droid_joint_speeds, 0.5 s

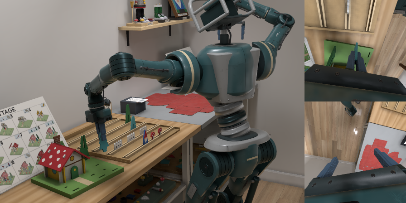R joints 149 60 -112 98 -57 115 -105, 361 -328 1257, 1 0 -100, 58 82 0, 110. L joints 52 115 -77 118 -82 72 -67, 204 509 922, -14 -6 -99, -92 -36 15, 6. Torso joints 408. Base. Camera -1316 1148 1510, 83 -49 -26, -51 -86 -3

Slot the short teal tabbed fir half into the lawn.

[0.00, 0.00, 0.00, 0.00, 0.00, 0.00, 0.00, 0.00, 0.01, -0.02, -0.22, -0.25, 0.01, -0.14, -0.29, 1.00, -0.001, 0.000, 0.000, 0.000]
